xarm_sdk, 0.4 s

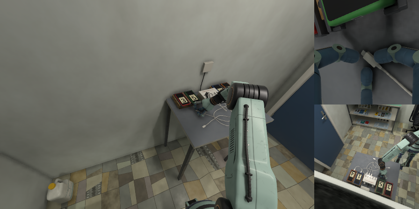R 566 -320 10, 38 35 -86, -64 -57 -52, 24, tips 0 -20 133, 17 10 132, -18 10 132. Base. Camera 50 184 713, 68 -23 -70, -32 -95 0
arm.set_servo_cartesian([565.7, -320.3, 10.4, -149.0, 0.4, -48.1])
arm.set_gripper_position(144)
arm.move_thumb(0.0, -20.0, 132.7)
arm.move_index(17.2, 10.1, 132.2)
arm.move_middle(-17.5, 10.0, 132.5)
base.move(0.0, 0.0, 0.0)

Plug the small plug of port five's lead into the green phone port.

arm.set_servo_cartesian([565.6, -321.2, 5.0, -149.0, 0.4, -48.1])
arm.set_gripper_position(141)
arm.move_thumb(0.0, -19.9, 132.7)
arm.move_index(16.9, 9.8, 132.2)
arm.move_middle(-16.9, 9.5, 132.5)
base.move(0.0, -0.1, 0.0)
